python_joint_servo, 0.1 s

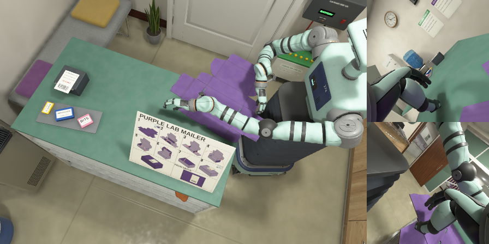R joints 26 30 -37 130 88 -84 1, 291 5 919, 1 27 -96, 0 96 27, 40, tips 13 13 104, 18 66 105, 4 65 105. L joints 70 4 -34 33 -6 -36 69, 751 15 929, 53 -5 -84, -84 8 -54, 40, tips 13 -13 105, 18 -66 105, 4 -66 105. Torso joints 266. Base. Camera 784 575 2101, -8 -38 -92, -100 1 8
right.servo_j([0.460, 0.521, -0.648, 2.266, 1.529, -1.468, 0.022])
right.gripper.move(0.040)
right.move_thumb(0.013, 0.013, 0.104)
right.move_index(0.018, 0.066, 0.105)
right.move_middle(0.004, 0.065, 0.105)
left.servo_j([1.219, 0.063, -0.588, 0.584, -0.100, -0.624, 1.200])
left.gripper.move(0.040)
left.move_thumb(0.013, -0.013, 0.105)
left.move_index(0.018, -0.066, 0.105)
left.move_middle(0.004, -0.066, 0.105)
torso.move(0.266)
base.move(0.000, 0.000, 0.000)

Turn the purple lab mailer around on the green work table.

right.servo_j([0.463, 0.520, -0.647, 2.259, 1.533, -1.467, 0.020])
left.servo_j([1.224, 0.061, -0.588, 0.572, -0.100, -0.617, 1.200])
left.gripper.move(0.041)
left.move_thumb(0.012, -0.012, 0.105)
left.move_middle(0.004, -0.065, 0.105)
